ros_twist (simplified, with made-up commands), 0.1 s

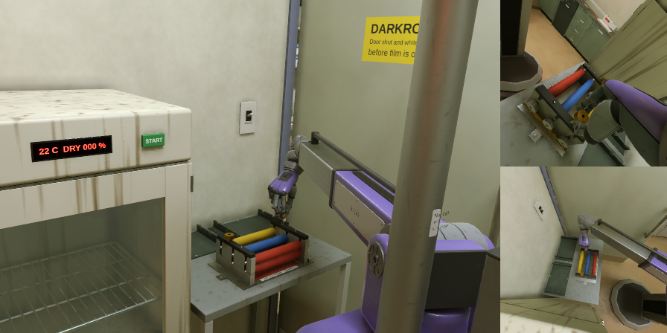R 744 -185 137, 1 -1 -100, -40 92 -1, 19, tips 15 30 121, 24 62 123, 6 65 123, -8 28 65, -17 31 57. Base. Camera -357 568 652, 84 -47 -26, -48 -88 5

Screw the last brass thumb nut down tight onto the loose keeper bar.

twist: {linear: {x: 0.000, y: 0.000, z: 0.000}, angular: {x: 0.00, y: 0.00, z: 0.00}}
gripper: {position: 0.004}
thumb: {thumb_x: 0.000, thumb_y: 0.000, thumb_z: 0.000}
index: {index_x: 0.000, index_y: 0.000, index_z: 0.000}
middle: {middle_x: 0.000, middle_y: 0.000, middle_z: 0.000}
ring: {ring_x: 0.000, ring_y: 0.000, ring_z: 0.000}
little: {little_x: 0.000, little_y: 0.000, little_z: 0.000}
cmd_vel: {linear: {x: 0.000, y: 0.000}, angular: {z: 0.00}}
